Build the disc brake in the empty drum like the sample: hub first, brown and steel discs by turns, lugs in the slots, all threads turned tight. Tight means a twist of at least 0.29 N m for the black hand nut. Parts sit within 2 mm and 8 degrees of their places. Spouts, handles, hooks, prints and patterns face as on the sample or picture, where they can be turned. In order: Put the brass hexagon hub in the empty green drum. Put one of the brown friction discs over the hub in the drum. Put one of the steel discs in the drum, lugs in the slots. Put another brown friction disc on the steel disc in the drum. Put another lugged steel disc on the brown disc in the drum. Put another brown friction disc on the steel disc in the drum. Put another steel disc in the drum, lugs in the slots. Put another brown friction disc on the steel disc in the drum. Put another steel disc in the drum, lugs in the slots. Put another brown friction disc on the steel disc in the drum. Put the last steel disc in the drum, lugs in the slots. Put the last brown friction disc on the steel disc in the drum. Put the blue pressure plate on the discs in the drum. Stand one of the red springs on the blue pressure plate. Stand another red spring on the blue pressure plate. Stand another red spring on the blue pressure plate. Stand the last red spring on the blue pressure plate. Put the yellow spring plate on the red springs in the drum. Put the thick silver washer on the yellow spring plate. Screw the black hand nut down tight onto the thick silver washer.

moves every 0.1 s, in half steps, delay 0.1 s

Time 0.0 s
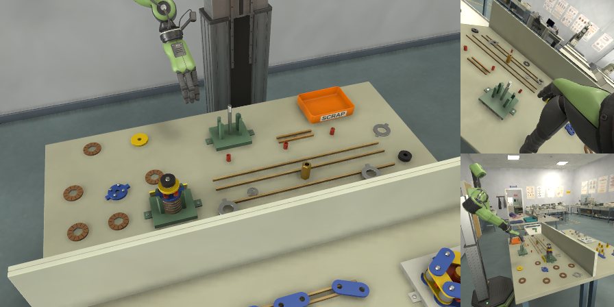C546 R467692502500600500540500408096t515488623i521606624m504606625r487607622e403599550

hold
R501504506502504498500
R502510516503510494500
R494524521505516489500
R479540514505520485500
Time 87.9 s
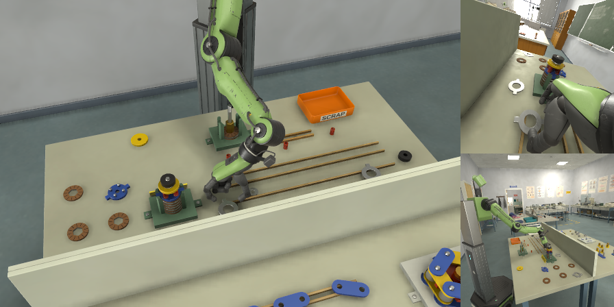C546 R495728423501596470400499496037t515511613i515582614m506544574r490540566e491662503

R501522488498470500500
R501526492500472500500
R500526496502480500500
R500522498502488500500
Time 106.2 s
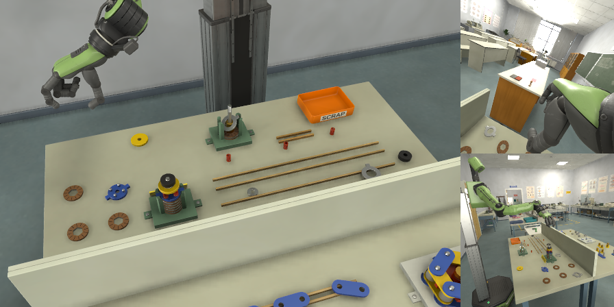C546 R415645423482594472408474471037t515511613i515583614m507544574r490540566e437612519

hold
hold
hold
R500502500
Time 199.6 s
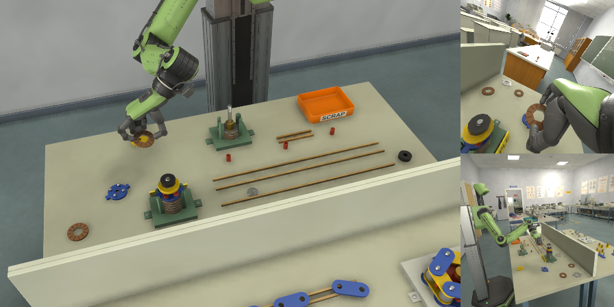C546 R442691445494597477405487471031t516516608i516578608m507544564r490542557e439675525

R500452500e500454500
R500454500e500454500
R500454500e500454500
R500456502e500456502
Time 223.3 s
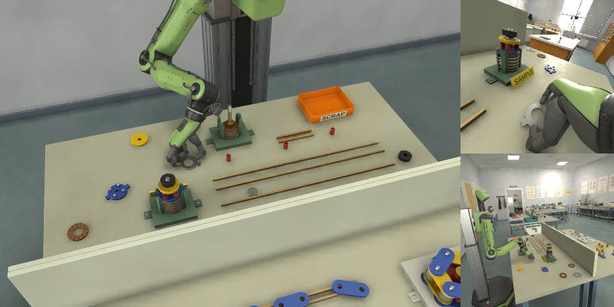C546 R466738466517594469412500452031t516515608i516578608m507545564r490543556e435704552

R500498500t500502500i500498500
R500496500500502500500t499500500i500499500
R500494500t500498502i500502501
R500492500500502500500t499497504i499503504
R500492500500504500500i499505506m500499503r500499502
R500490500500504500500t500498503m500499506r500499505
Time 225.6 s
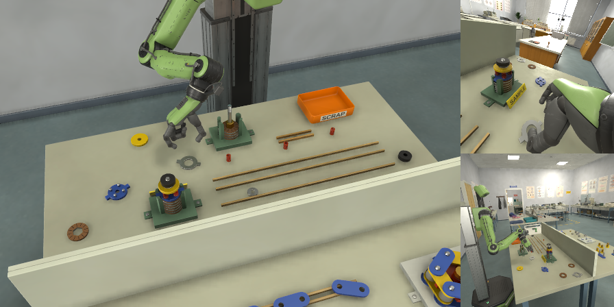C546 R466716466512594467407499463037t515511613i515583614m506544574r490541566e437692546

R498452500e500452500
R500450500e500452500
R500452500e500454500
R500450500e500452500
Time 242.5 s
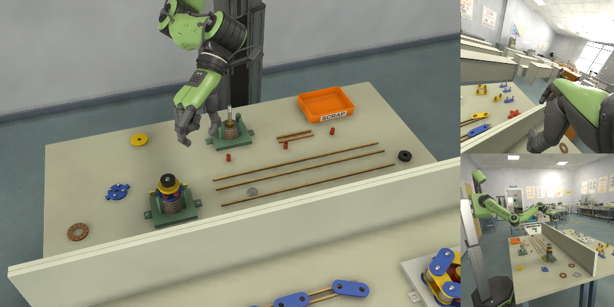C546 R483647400502593463435474429037t515511613i515582614m506543574r490540566e468637498

R500450480505504491500
R499474492
hold
hold
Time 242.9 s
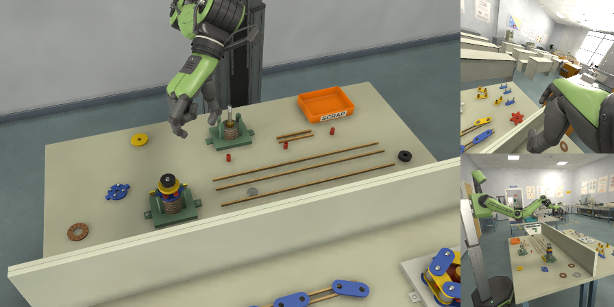C546 R483636395507594467431481430037t515511613i515582614m506543574r490540566e475629492

hold
hold
B502500493
B505500479
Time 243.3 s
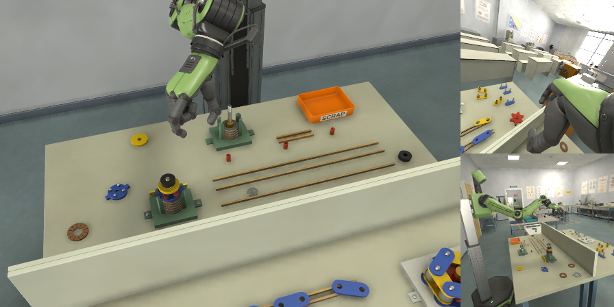C546 R483636395507594467431481430037t515511613i515582614m506543574r490540566e475630492

R498500500 B509500462
B512499447
R496502498 B515499436
B518499428
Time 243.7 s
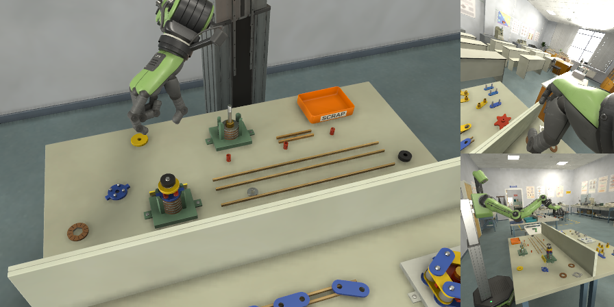C546 R461636397503594466423480439037t515511613i515582614m506543574r490540566e466630494

R498500500 B519499425
B519499423
B518499426
B516499432
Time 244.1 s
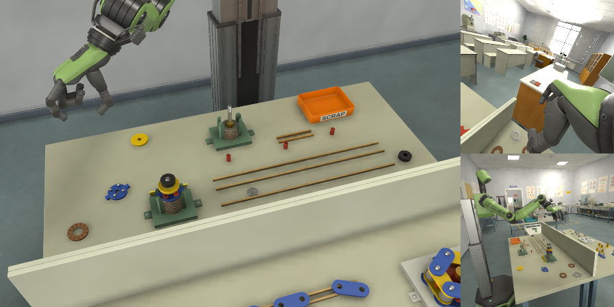C546 R421637407496594467412480457037t515511613i515582614m506543574r490540566e447630501

B514499441
R502498502 B511499453
R504498502 B508500468
B504500484
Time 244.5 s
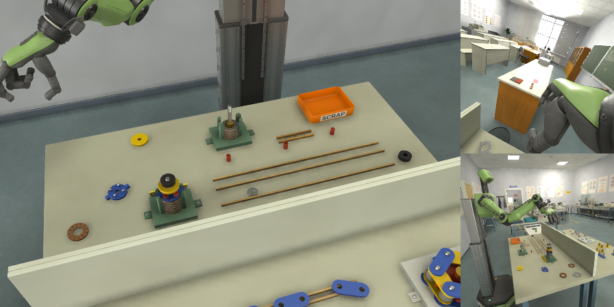C546 R394637421490594468406481471037t515511613i515582614m506543574r490540566e433630509

R506500499
hold
hold
hold
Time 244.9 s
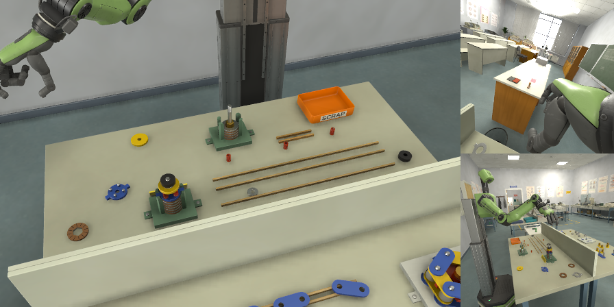C546 R392637422490594468406481473037t515511613i515582614m506543574r490540566e431630511

hold
hold
R502504500
R502512500e500514500
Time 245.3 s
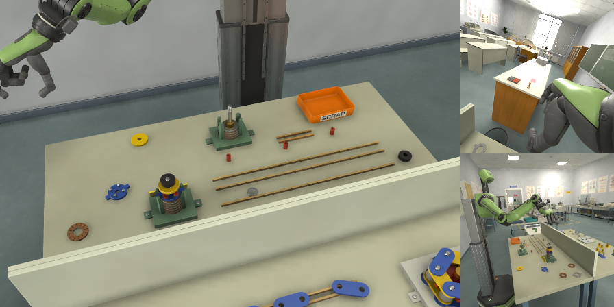C546 R392637422490594468406481473037t515511613i515582614m506543574r490540566e431630511

R502522500e500524500
R500530500e500532498
R500536500e500538500
R500544500e500544500
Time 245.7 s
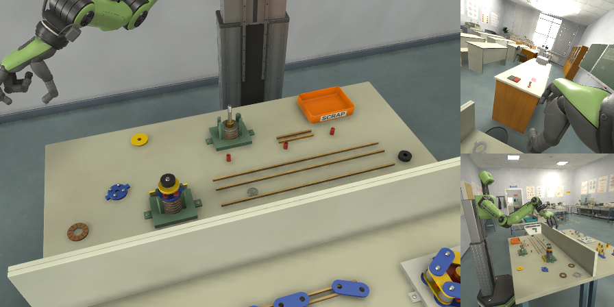C546 R392642422490594468406481473037t515511613i515582614m506543574r490540566e431634511

R500550500e500548502
R500554500e500550502
R500554500e500550502
R500550500e500548502
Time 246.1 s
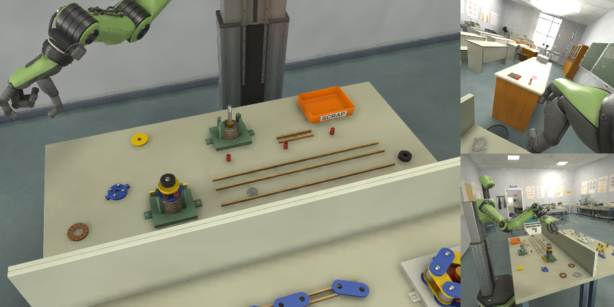C546 R392652422490594468406481473037t515511613i515582614m506543574r490540566e431643511

R502546500e500546500
R502544500e500544500
R502540500e500542500
R500538500e500540500
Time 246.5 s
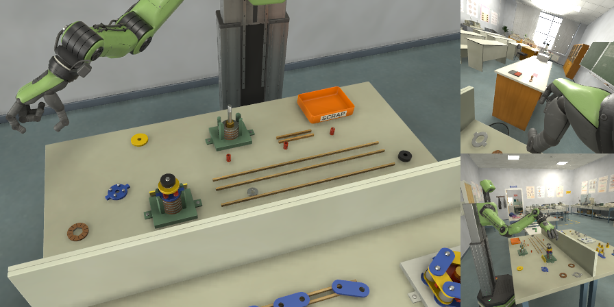C546 R392662422490594468406481473037t515511613i515582614m506543574r490540566e431653511

R500538500e500540498
R500542500e500542500
R500542500e500542500
R500542500e500542500
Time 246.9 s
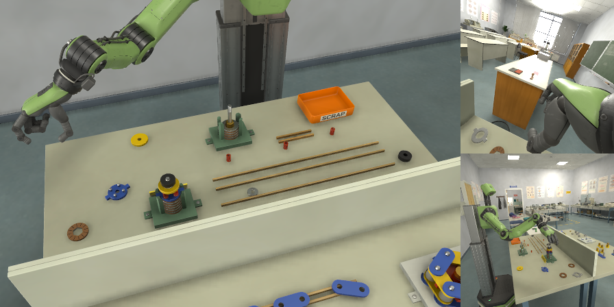C546 R392671422490594468406481473037t515511613i515582614m506543574r490540566e431662511

R500540500e500542500
R500540500e500542500
R500540500e500542500
R502544500e500544500
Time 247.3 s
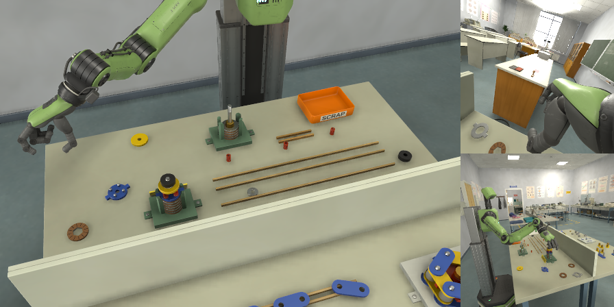C546 R392679422490594468406481473037t515511613i515582614m506543574r490540566e431670511

R502542500e500544500
R502540500e500542500
R500538500e500540500
R500542500e500542500
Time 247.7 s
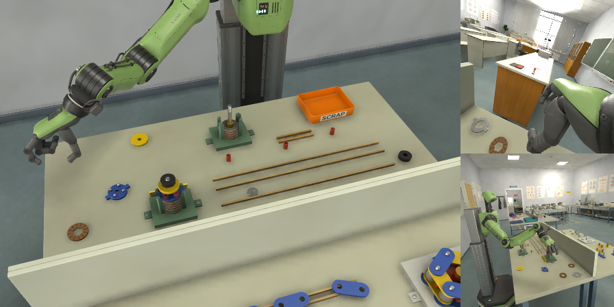C546 R392688422490594468406481473037t515511613i515582614m506543574r490540566e431679511

R500544500e500544500
R500544500e500544500
R500542500e500542500
R500540500e500542500
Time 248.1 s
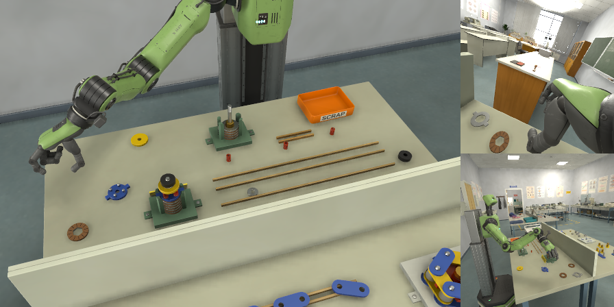C546 R392697422490594468406481473037t515511613i515582614m506543574r490540566e431688511

R500540500e500542500
R502540500e500542500
R502542500e500542500
R502542500e500542500
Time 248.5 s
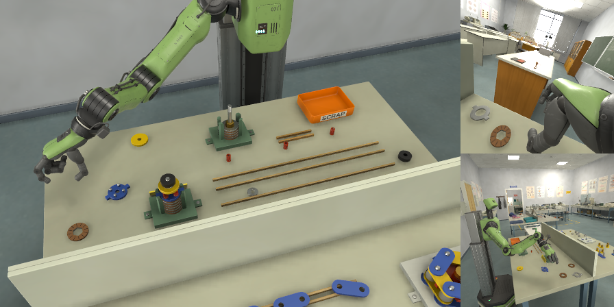C546 R392705422490594468406481473037t515511613i515582614m506543574r490540566e431696511

R500540500e500542500
R500536500e500540498
R500528500e500536496
R500520500e500528498
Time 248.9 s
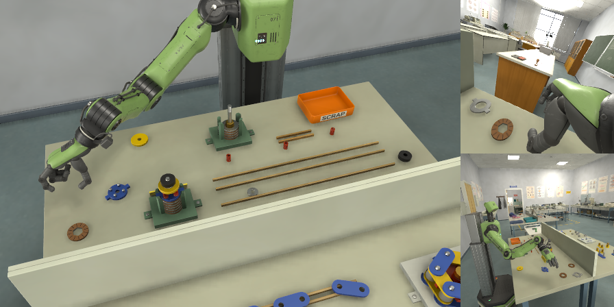C546 R392713422490594468406481473037t515511613i515582614m506543574r490540566e431705511

R500512502e500516500
hold
hold
hold
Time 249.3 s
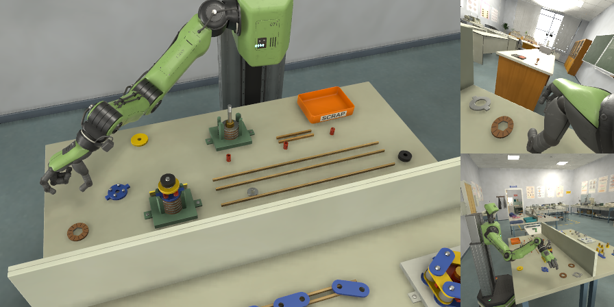C546 R392715422490594468406481473037t515511613i515582614m506543574r490540566e431708511

hold
R498516482501500492500
R496532464501500486500
R501546448502500480500
R509552445502498476500
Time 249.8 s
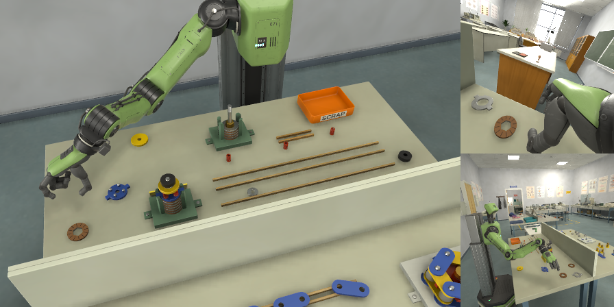C546 R391718419495595468405486473037t515511613i515582614m506543574r490540566e434707508

R516544454502498480500
R517532468501498486500
R511516485
hold
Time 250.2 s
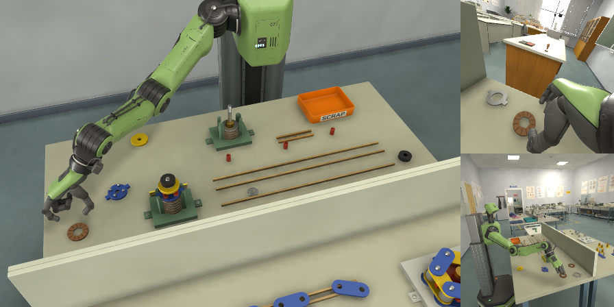C546 R394727410509595470404500471037t515511613i515582614m506543574r490540566e440700499

hold
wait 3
R500500500
R498500500
hold
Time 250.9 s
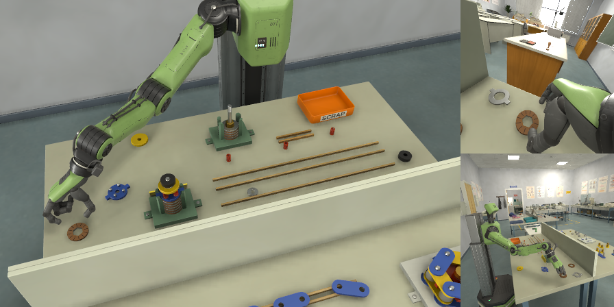C546 R395728409509595469404500471037t515511613i515582614m506543574r490540566e440700499

hold
hold
R505512489500496500500
R508524481500492500500
R510534479500490500500
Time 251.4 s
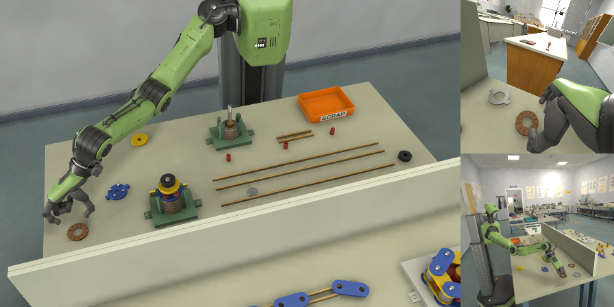C546 R395729408510595469404500470037t515511613i515582614m506543574r490540566e441699499

R506536483500492500500
R503532490
R502524496
hold
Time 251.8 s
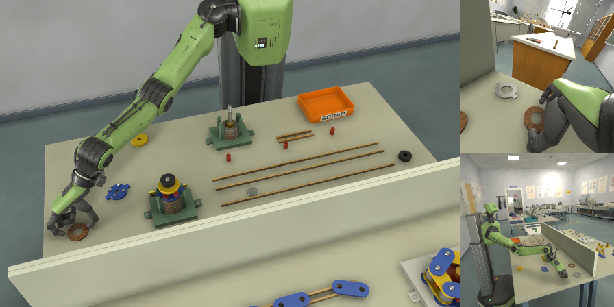C546 R396736405512595470406501465037t515511613i515582614m506543574r490540566e443697497

hold
R500508500t501503495i501496494
R500512500t501505494
R500512500i501496495
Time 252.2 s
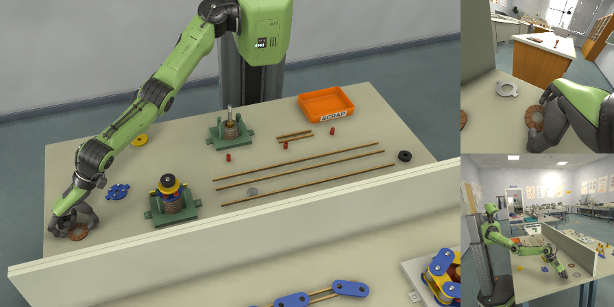C546 R396737405512595470406501465035t515512612i516581612m506543574r490540566e443698497

R500508500t500501499i500499499
R500506500t500502500i500498500r500500499
R500506500500500500500t499504500i500496500m500500497r500500497
hold
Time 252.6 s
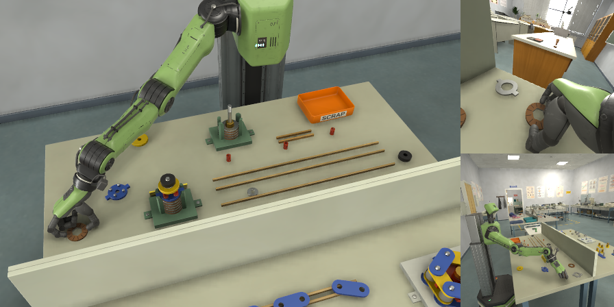C546 R396738405512595470406500465031t517515608i516579608m506543574r490540566e443698497

Ri500495499m500500497r500500497
R500498500m500500497r500500497
R500488500
R500472500m500500497r500500497
